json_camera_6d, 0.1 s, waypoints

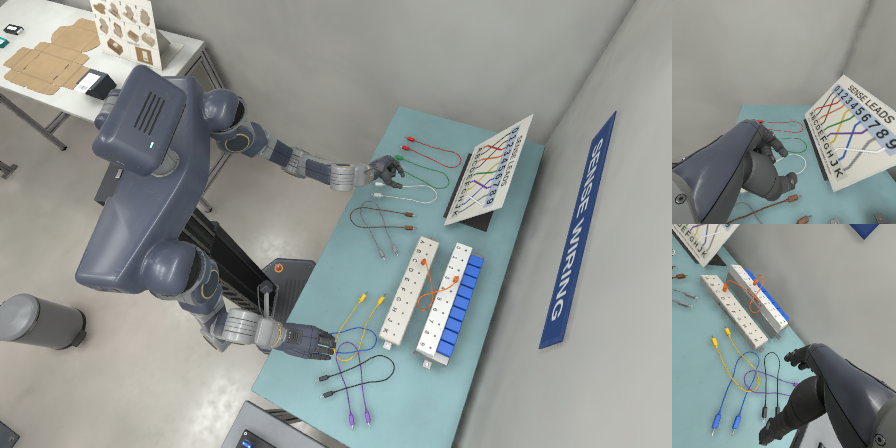R -69 303 967, 12 43 89, 99 5 -15, 96, tips 15 -12 123, 21 106 124, 4 106 125, -13 107 122, -28 104 102. L 202 -139 1150, 71 44 55, -24 89 -39, 14, tips 15 -27 124, 15 -68 126, 6 -43 74, -10 -40 66, -22 -39 59. Base. Camera 1222, -12 -43 -89
{"right": {"position": [-0.069, 0.303, 0.967], "rotation": [0.106, -0.901, 0.421, 0.988, 0.047, -0.150], "gripper": 0.096, "thumb": [0.015, -0.012, 0.123], "index": [0.021, 0.106, 0.124], "middle": [0.004, 0.106, 0.125], "ring": [-0.013, 0.107, 0.122], "little": [-0.028, 0.104, 0.102]}, "left": {"position": [0.202, -0.139, 1.150], "rotation": [0.660, -0.145, -0.737, -0.245, 0.886, -0.394], "gripper": 0.014, "thumb": [0.015, -0.027, 0.124], "index": [0.015, -0.068, 0.126], "middle": [0.006, -0.043, 0.074], "ring": [-0.010, -0.040, 0.066], "little": [-0.022, -0.039, 0.059]}, "base": [0.000, 0.000, 0.000]}

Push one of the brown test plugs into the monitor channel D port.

{"right": {"position": [-0.069, 0.302, 0.967], "rotation": [0.106, -0.901, 0.421, 0.988, 0.046, -0.150], "gripper": 0.096, "thumb": [0.015, -0.012, 0.123], "index": [0.021, 0.106, 0.124], "middle": [0.004, 0.106, 0.125], "ring": [-0.013, 0.107, 0.122], "little": [-0.028, 0.104, 0.102]}, "left": {"position": [0.204, -0.133, 1.161], "rotation": [0.660, -0.130, -0.740, -0.266, 0.881, -0.392], "gripper": 0.015, "thumb": [0.014, -0.026, 0.124], "index": [0.015, -0.068, 0.126], "middle": [0.006, -0.044, 0.074], "ring": [-0.010, -0.040, 0.066], "little": [-0.022, -0.040, 0.059]}, "base": [0.000, 0.000, 0.000]}
